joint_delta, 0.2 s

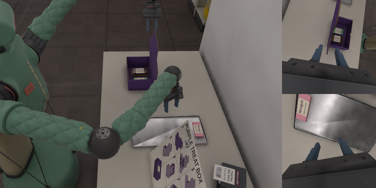R joints 96 20 -94 83 87 -93 113, 881 5 104, 10 -13 -99, -77 -64 1, 61. L joints -40 111 44 92 137 -77 -68, 749 519 264, 8 -55 -83, -99 -15 0, 40. Torso joints 523. Base. Camera 727 -914 1103, -1 71 -71, 100 6 5

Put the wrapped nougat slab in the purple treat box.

R484470497383492494558500 L499499499502499502499500 T504 B500500500
